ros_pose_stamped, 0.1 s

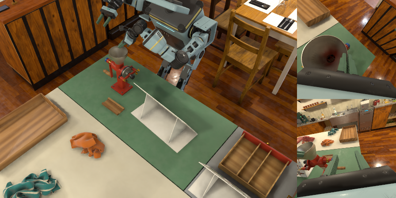R 500 -294 364, 91 16 -40, 17 -99 0, 51. L 554 -52 337, 35 -53 -77, -82 -57 2, 5. Base. Camera 1479 1058 1501, -47 -44 -76, -68 73 0
right_pose: {position: {x: 0.5001, y: -0.2937, z: 0.3636}, orientation: {x: -0.832, y: -0.069, z: -0.548, w: 0.048}}
right_gripper: {position: 0.0508}
left_pose: {position: {x: 0.5541, y: -0.0524, z: 0.3371}, orientation: {x: 0.835, y: -0.432, z: 0.297, w: 0.166}}
left_gripper: {position: 0.0050}
base: {forward: 0.0000, left: 0.0000, turn_left: 0.000}

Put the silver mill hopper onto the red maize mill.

right_pose: {position: {x: 0.5002, y: -0.2936, z: 0.3637}, orientation: {x: -0.832, y: -0.069, z: -0.548, w: 0.048}}
left_pose: {position: {x: 0.5542, y: -0.0522, z: 0.3372}, orientation: {x: 0.835, y: -0.432, z: 0.297, w: 0.166}}
left_gripper: {position: 0.0250}
base: {forward: 0.0001, left: 0.0001, turn_left: 0.000}
